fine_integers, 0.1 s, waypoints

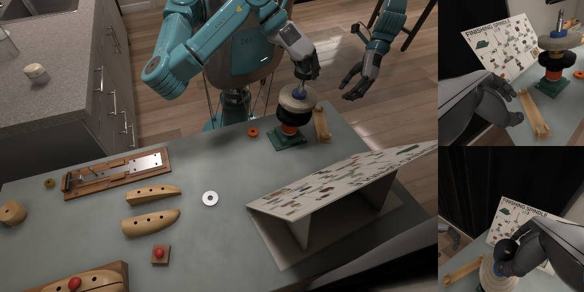R 483 -53 291, 0 46 -89, 100 0 0, 32, tips 15 15 124, 15 78 125, 6 44 63. L 482 161 131, -20 -41 -89, -90 44 0, 33, tips 15 -23 124, 23 -71 125, 7 -71 125. Base. Camera 865 -467 661, -56 22 -80, 43 90 -5
48310,-5299,29091,-19555,-19549,-4763,3184,1488,1451,12424,1490,7840,12531,616,4429,6297,48163,16141,13061,14422,-23041,3528,3337,1497,-2273,12408,2343,-7090,12505,661,-7129,12549,0,0,0

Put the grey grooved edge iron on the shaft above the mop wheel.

48241,-5214,28092,-19683,-19474,-4779,1667,1567,2818,12246,1624,6469,12347,618,4435,6294,48191,16111,13120,14465,-23003,3532,3356,1569,-2351,12375,2431,-7092,12502,650,-7200,12518,-18,-7,-5
